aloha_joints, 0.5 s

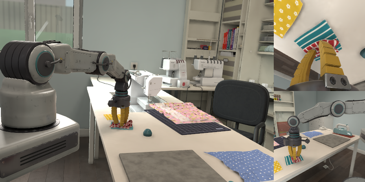R joints -10 87 27 63 -5, 657 108 15, 5 1 -100, 26 -97 0, 22. Torso joints 505. Camera -347 -562 412, 85 50 -18, 51 -86 6
[-0.179, 1.516, 0.473, 1.104, -0.085, 0.22, 0.505]

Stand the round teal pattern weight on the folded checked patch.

[-0.175, 1.434, 0.521, 1.165, -0.089, 0.35, 0.505]
